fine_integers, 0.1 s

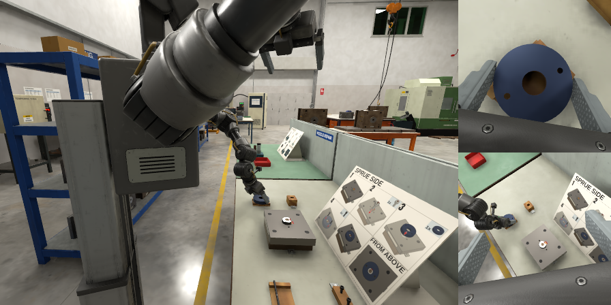R 384 -135 607, 60 55 -58, 68 -73 1, 110. L 521 293 32, 54 13 -83, 24 -97 1, 83. Base. Camera 68 -622 515, 28 93 -23, 96 -29 0
38440,-13531,60688,-23541,-9379,-12254,11000,52134,29296,3182,-29245,-3575,-8924,8336,0,0,0

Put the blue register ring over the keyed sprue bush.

38450,-13556,60684,-23538,-9383,-12266,11000,52175,29098,3566,-29256,-3588,-8936,6983,-7,1,0
